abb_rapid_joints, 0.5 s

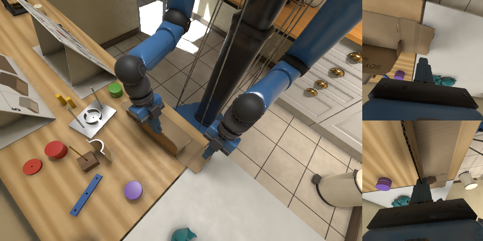R joints -19 6 97 24 -94 -68, 449 4 111, 0 43 -91, -100 1 0, 2. L joints -5 -18 120 -1 -82 5, 394 190 101, 34 -1 -94, 1 100 -1, 0. Torso joints 774. Base. Camera 630 183 634, -44 -23 -87, -65 75 13
T_ROB_R: MoveAbsJ [-18.7,5.5,97.0,23.8,-93.6,-67.6], vmax, fine, tool0;
T_ROB_R: g_MoveTo 1.8;
T_ROB_L: MoveAbsJ [-5.4,-18.1,120.0,-1.0,-82.2,4.8], vmax, fine, tool0;
T_ROB_L: g_MoveTo 0.0;
Set_torso [773.6];
Set_base [0.0,0.0,0.0];

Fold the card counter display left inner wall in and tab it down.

T_ROB_R: MoveAbsJ [-18.8,5.4,96.2,23.5,-93.0,-67.5], vmax, fine, tool0;
T_ROB_R: g_MoveTo 0.0;
T_ROB_L: MoveAbsJ [0.1,-18.2,111.1,0.6,-73.1,-0.8], vmax, fine, tool0;
